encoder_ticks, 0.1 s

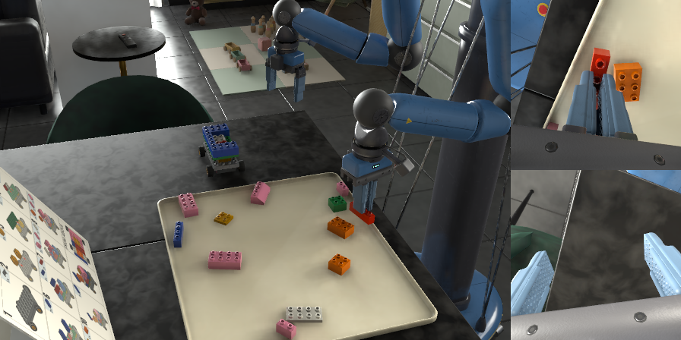R joints 29 -19 130 0 -111 -59, 283 -328 839, 1 -1 -100, -50 87 -1, 94. L joints -2 -25 130 0 -105 -72, 277 211 817, 0 0 -100, 96 28 0, 8. Torso joints 673. Base. Camera 747 1131 1542, -21 -82 -53, -97 26 -1
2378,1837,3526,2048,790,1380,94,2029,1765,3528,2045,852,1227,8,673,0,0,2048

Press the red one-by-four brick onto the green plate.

2378,1838,3525,2048,789,1380,94,1939,1816,3530,2048,800,1303,0,673,0,0,2048
